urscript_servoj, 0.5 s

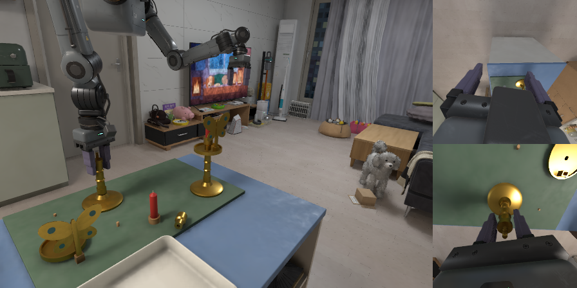R joints 4 99 -86 110 -8 -12 -58, 78 -544 130, 0 0 -100, -50 -86 0, 38. L joints 33 -13 -28 80 35 -115 36, 536 -19 332, -2 -17 -98, 61 -78 12, 94. Torso joints 723. Base. Camera 379 -1208 456, 6 94 -34, 100 -4 5
servoj([0.0689, 1.7214, -1.5032, 1.9250, -0.1399, -0.2008, -1.0054]) # right
rq_move(153) # right
servoj([0.5760, -0.2334, -0.4912, 1.3909, 0.6176, -2.0063, 0.6280]) # left
rq_move(0) # left
set_torso([0.723])
set_base([0.000, 0.000, 0.0000])

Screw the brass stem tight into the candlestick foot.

servoj([-0.0216, 1.7256, -1.4269, 1.9292, -0.1245, -0.2038, -2.1766]) # right
set_base([0.000, 0.000, 0.0002])
